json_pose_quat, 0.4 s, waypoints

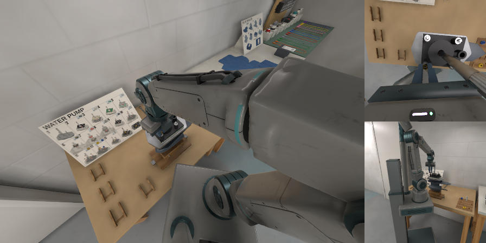R 222 282 324, 5 9 -99, 88 -48 -1, 12. Base. Head 9 55. Camera -5 161 739, 57 9 -82, 15 -99 0
{"arm": {"position": [0.222, 0.282, 0.324], "rotation": [0.029, -0.860, -0.507, -0.044], "gripper": 0.012}, "base": [0.000, 0.000, 0.000], "head": [0.153, 0.958]}

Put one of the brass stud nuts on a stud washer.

{"arm": {"position": [0.223, 0.283, 0.320], "rotation": [0.030, -0.860, -0.507, -0.043], "gripper": 0.010}}
